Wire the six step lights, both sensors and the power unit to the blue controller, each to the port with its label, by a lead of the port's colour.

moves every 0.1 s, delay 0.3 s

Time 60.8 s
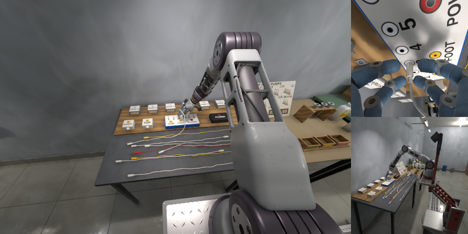C545 R514651412447585508484499401022t518481631i518519630m482513646r482487647e549526345 E494545

R506474497498501500500
R497481492494505502500
R491486487491509503500
R486495484489512504500
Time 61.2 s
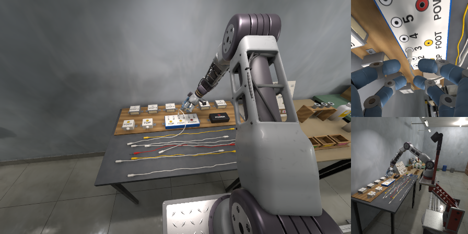C545 R519637411447585508484499401022t518481631i518519630m482513646r482487647e551517339 E494545

R483501483487513504500
R483505483486513504500
R483505483487512504500
R484506483487512503500
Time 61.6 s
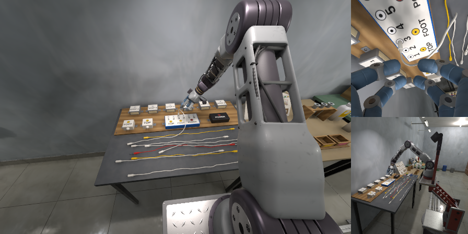C545 R514633405444583504470484406022t518481631i518519630m482513646r482487647e549513337 E494545

R484505483486513503500
R485505483486513503500
R485504482486512503500
R485504482486512502500
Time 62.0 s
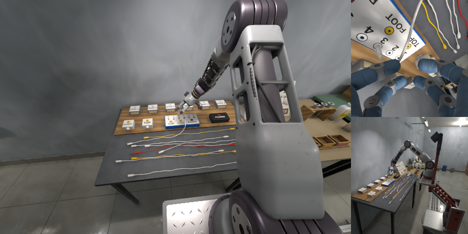C545 R507635398440580498454464419022t518481631i518519630m482513646r482487647e546513337 E494545

R485504482486512502500
R485504483486512502500
R485504484486512502500
R485503484486512502500
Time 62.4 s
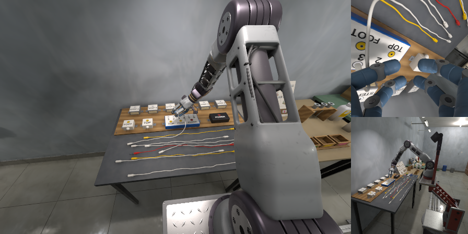C545 R500637390437577493442447438022t518481631i518519630m482513646r482487647e544513337 E494545

R485503484486512501500
R485503486486512501500
R485503486486511501500
R484503487486511501500
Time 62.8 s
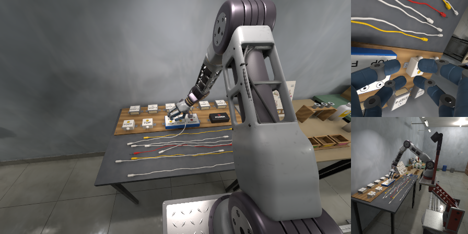C545 R494638382433574489434435463022t518481631i518519630m482513646r482487647e541513337 E494545

R483503487485512500500
R483503488485512500500
R482503489486511501500
R482503491486511500500
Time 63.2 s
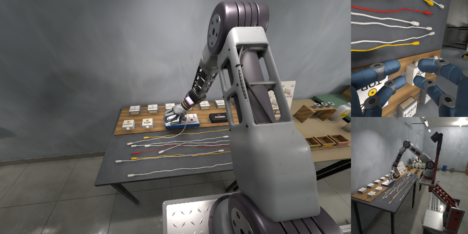C545 R487639376430570486430429489022t518481631i518519630m482513646r482487647e537514337 E494545

R482503491485512500500
R481504491485512500500
R480504492485511500500
R479504493485511500500
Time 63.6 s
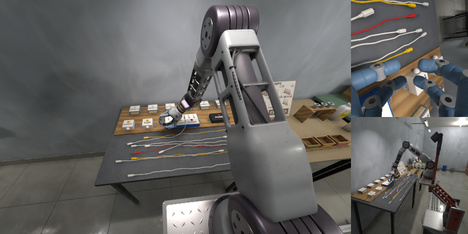C545 R479640371428567483431430518022t518481631i518519630m482513646r482487647e533516338 E494545

R479504494485511499500
R478504494485511499500
R476505495485511500500
R475505496485511500500
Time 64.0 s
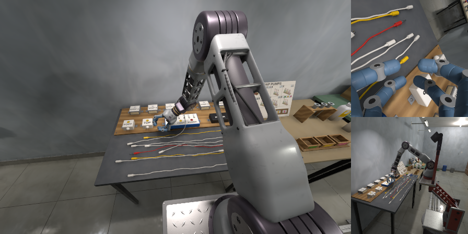C545 R470642368425563481436438545022t518481631i518519630m482513646r482487647e527519338 E494545

R474505496485510499500
R474505496485510499500
R473505496485511499500
R473505495485511499500
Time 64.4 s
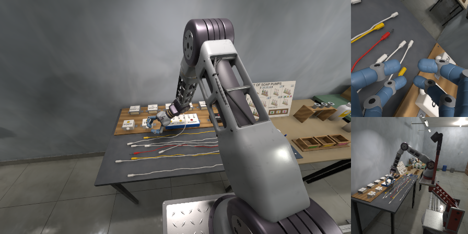C545 R459644366422559479444451568022t518481631i518519630m482513646r482487647e520523339 E494545

R474506495484510500500
R474506495484510500500
R474507494484510499500
R474510493484509499500
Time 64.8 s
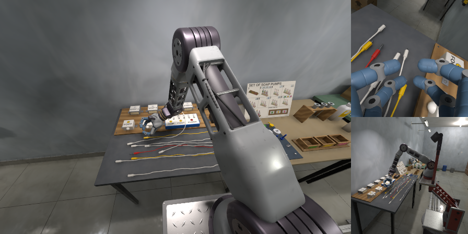C545 R447646363420556478456470585022t518481631i518519630m482513646r482487647e513527339 E494545

R475515493485508499500
R483520495490506499500
R492521497495503500500
R498513499
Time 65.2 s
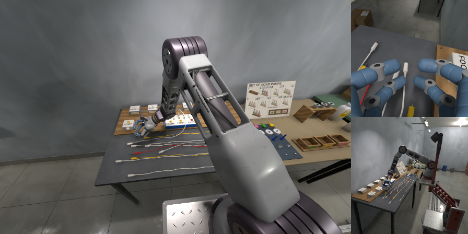C545 R436650361418551476468493595022t518481631i518519630m482513646r482487647e506534339 E494545

R500504500
hold
hold
R500500500m500495500r500505500
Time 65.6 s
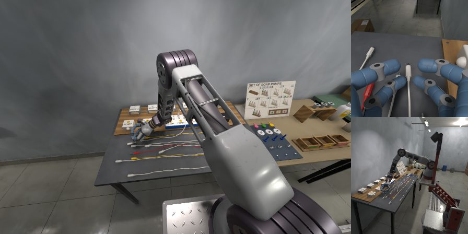C545 R432657359417550476472500596022t518481631i518519630m482513646r482487647e503540340 E494545

hold
hold
hold
hold
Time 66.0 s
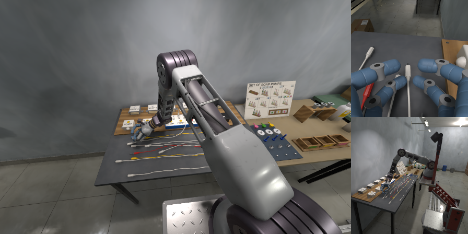C545 R433657360417550476472500596022t518481631i518519630m482510646r482490647e503540340 E494545

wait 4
R493503498497500496500
R485507497495500492500
R479510496493499489500
R478512496492499488500
